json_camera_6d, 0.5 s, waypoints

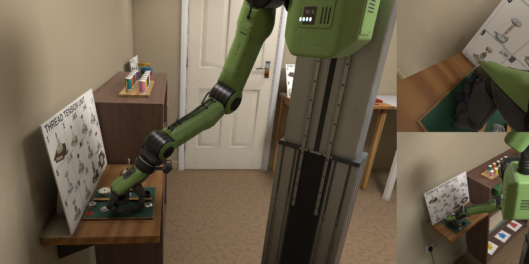R -208 235 840, -3 94 33, -92 10 -37, 13, tips 18 27 106, 18 66 107, 6 44 70, -10 40 61. Base. Camera 516, 4 -94 -34
{"arm": {"position": [-0.208, 0.235, 0.840], "rotation": [0.384, 0.321, -0.866, -0.923, 0.098, -0.373], "gripper": 0.013, "thumb": [0.018, 0.027, 0.106], "index": [0.018, 0.066, 0.107], "middle": [0.006, 0.044, 0.070], "ring": [-0.010, 0.040, 0.061]}, "base": [0.000, 0.000, 0.000]}

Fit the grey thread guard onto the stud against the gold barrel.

{"arm": {"position": [-0.208, 0.214, 0.832], "rotation": [0.382, 0.324, -0.865, -0.923, 0.086, -0.376], "gripper": 0.000, "thumb": [0.017, 0.034, 0.104], "index": [0.019, 0.059, 0.105], "middle": [0.006, 0.044, 0.064], "ring": [-0.010, 0.041, 0.057]}, "base": [0.000, 0.000, 0.000]}
